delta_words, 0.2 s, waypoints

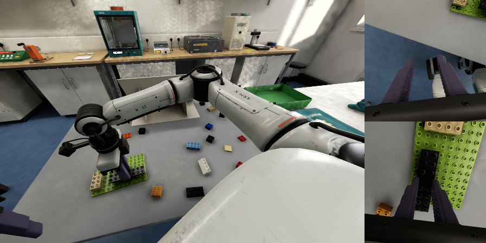R -211 444 218, -1 100 0, -31 0 95, 25. L -330 337 24, 0 100 0, 78 0 63, 45. Base. Head -39 41. Camera 490, 0 66 75, 100 0 0

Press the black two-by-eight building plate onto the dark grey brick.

R right 1 down 19 tipaway 0 close 25 L left 1 down 1 away 1 tipaway 0 B500500500
